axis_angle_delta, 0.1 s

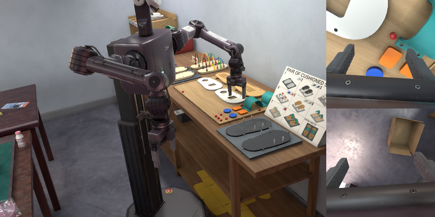R 388 -475 266, 0 0 -100, 0 100 0, 110. L 313 494 80, 0 0 -100, 97 -23 0, 86. Base. Camera 993 -1362 953, -50 76 -42, 86 50 -13

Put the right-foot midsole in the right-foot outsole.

right position: 0.0 0.0 0.0
left position: -4.2 5.0 -0.2; rotation: 0.04 0.02 -1.00 10.5
base: 0.0 0.0 0.0
